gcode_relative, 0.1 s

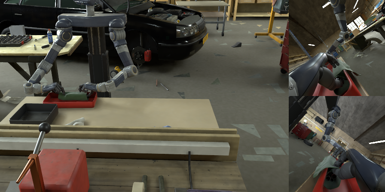R 397 -173 876, -15 70 -70, -15 68 72, 0, tips 14 38 125, 21 49 125, 7 49 125, -10 43 56, -22 42 51. L 381 -18 872, -14 -63 -76, 16 74 -65, 45, tips 15 -17 125, 24 -77 125, 7 -77 125, -10 -41 66, -21 -39 59. Base. Camera 2271 531 1744, -90 -5 -43, -5 100 -1

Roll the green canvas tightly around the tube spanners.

T2 G91 G1 X-0.1 Y-2.3 Z0.0 A-0.3 B0.1 C0.0 S44.9
